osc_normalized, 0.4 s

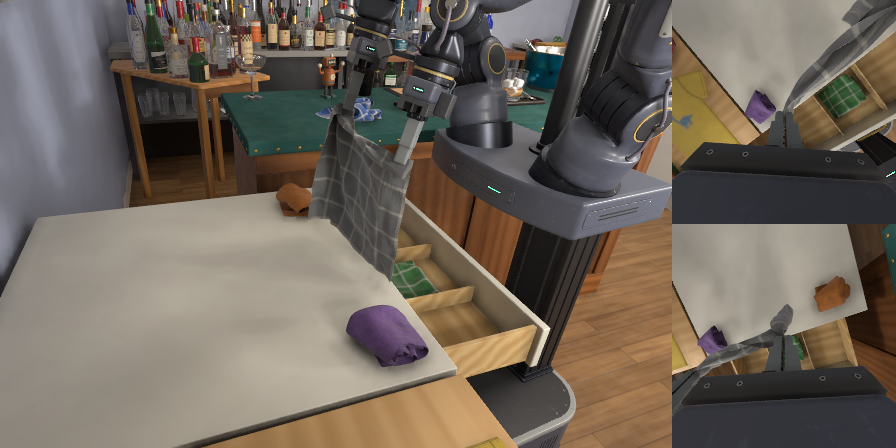R 453 -98 1088, 28 0 -96, -32 -94 -9, 2. L 453 112 1054, 28 0 -96, -74 -64 -21, 2. Base. Camera 837 680 1301, -37 -79 -49, -91 41 4

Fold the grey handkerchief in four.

[0.157, 0.001, -0.272, -0.003, -0.035, -0.008, 0.92, 0.142, 0.002, -0.259, 0.023, -0.032, -0.065, 1.00, 0.000, 0.000, 0.000]
